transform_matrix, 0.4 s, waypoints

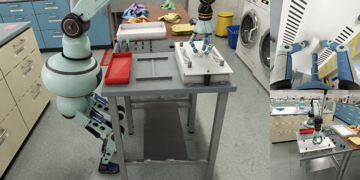R 583 -129 84, 0 0 -100, 100 -5 0, 43, tips 0 -29 146, 25 15 147, -26 15 146. Base. Camera 276 -1119 513, -3 84 -54, 100 -1 -7
matrix: 0.050 0.999 0.000 0.583 0.999 -0.050 0.000 -0.129 0.000 0.000 -1.000 0.084; gripper: 0.043; thumb: 0.000 -0.029 0.146; index: 0.025 0.015 0.147; middle: -0.026 0.015 0.146
base: 0.000 0.000 0.000

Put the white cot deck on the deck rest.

matrix: 0.049 0.999 0.001 0.583 0.999 -0.049 0.000 -0.129 0.000 0.001 -1.000 0.078; gripper: 0.031; thumb: 0.000 -0.025 0.146; index: 0.019 0.011 0.147; middle: -0.022 0.012 0.146
